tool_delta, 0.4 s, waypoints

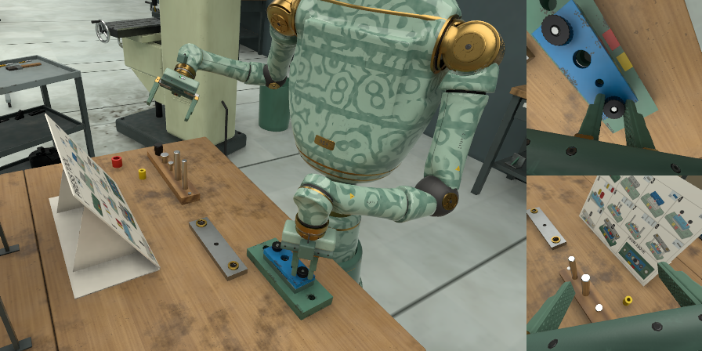R -254 461 1108, -22 57 -79, -93 -37 0, 110. L 141 630 626, 0 100 0, 98 0 -22, 26. Base. Camera 699, 4 52 85, 100 -8 0

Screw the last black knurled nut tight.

R500500500 L500500500499501604495 B500500500
